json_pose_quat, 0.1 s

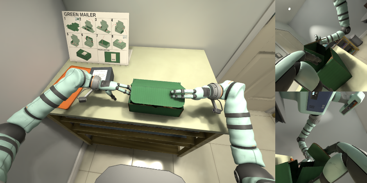R 441 -109 952, 19 86 -48, -48 51 72, 79, tips 13 -6 103, 18 81 106, 3 89 105. L 453 123 897, 3 -53 -85, -5 85 -53, 81, tips 12 10 103, 17 -88 105, 3 -90 105. Base. Head 7 43. Camera 158 11 1328, 61 9 -79, 12 -99 -2
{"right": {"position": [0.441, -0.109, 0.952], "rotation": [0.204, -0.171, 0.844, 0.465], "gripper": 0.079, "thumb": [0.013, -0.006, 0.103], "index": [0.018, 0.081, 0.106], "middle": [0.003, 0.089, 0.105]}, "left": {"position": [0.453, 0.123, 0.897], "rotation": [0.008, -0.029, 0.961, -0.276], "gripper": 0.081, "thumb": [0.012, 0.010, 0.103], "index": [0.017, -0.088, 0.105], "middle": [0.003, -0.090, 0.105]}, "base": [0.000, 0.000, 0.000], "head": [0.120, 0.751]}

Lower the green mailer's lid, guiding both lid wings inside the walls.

{"right": {"position": [0.441, -0.110, 0.952], "gripper": 0.064, "thumb": [0.014, -0.005, 0.103], "index": [0.018, 0.074, 0.108]}, "left": {"position": [0.454, 0.129, 0.909], "thumb": [0.013, 0.010, 0.104], "index": [0.018, -0.090, 0.105], "middle": [0.004, -0.092, 0.105]}}
